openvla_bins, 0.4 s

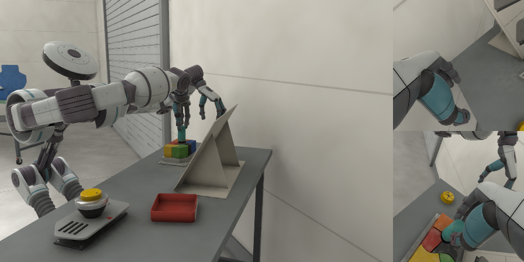R -71 -26 1537, -1 97 24, 24 -23 94, 28, tips 21 32 153, 30 81 154, 6 81 154. L 76 -74 1755, 1 97 23, -87 -10 47, 67, tips 21 -14 153, 30 -102 155, 6 -101 154. Base. Camera 474, 0 -97 -22

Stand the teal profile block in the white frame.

128 136 130 128 128 127 30 128 128 128 128 128 128 128 128 128 128 128 128 128 128 128 144 128 128 128 128 128 128 128 128 128 128 128 128
